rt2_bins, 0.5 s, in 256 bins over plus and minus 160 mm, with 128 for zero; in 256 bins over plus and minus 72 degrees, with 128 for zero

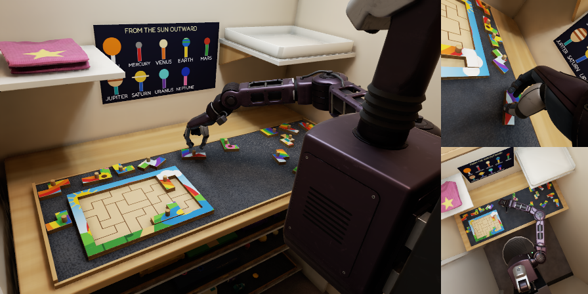R 613 -78 78, 0 1 -100, 78 63 1, 20, tips 12 23 105, 20 56 106, 5 56 106, -8 34 56, -18 33 50. Base. Camera -121 400 572, 68 -54 -49, -58 -81 7

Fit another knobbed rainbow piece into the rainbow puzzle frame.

0 128 128 128 128 128 128 192 128 128 128 128 128 128 128 128 128 128 128 128 128 128 128 123 70 156
